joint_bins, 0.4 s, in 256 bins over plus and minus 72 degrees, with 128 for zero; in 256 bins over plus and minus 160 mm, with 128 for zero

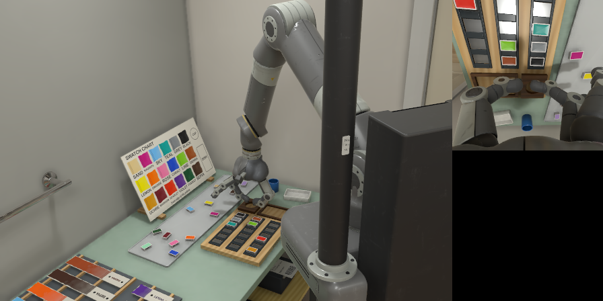R joints -15 41 -5 111 5 30 -50, 567 108 61, 5 4 -100, 72 69 6, 12, tips 0 -21 156, 30 121 160, 0 15 157, -30 121 160. Torso joints 772. Base. Camera -659 500 843, 88 -23 -41, -28 -96 -6

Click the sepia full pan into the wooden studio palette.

132 145 128 91 121 149 124 33 128 126 130 128 131 126 128 133 131 128 130 126 128 128 128 128
